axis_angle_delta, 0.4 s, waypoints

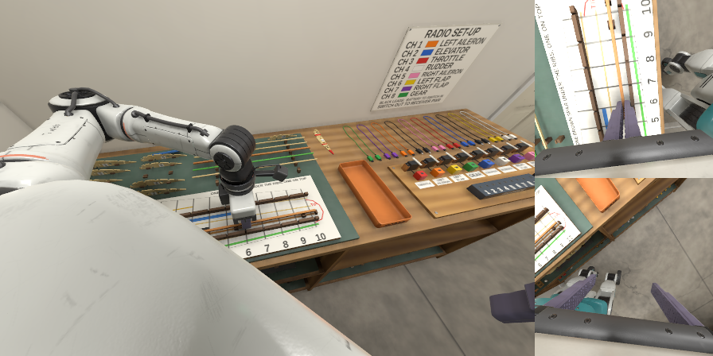R 297 -225 269, 0 0 -100, 0 -100 0, 128. L 295 224 53, -1 0 -100, -69 -72 0, 5. Base. Head 34 49. Camera 135 44 504, 55 37 -75, 56 -83 0

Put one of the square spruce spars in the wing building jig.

left position: 0.0 0.0 -0.6; rotation: -0.06 -0.91 -0.41 0.1; gripper: 0.0
base: 0.0 0.0 0.0
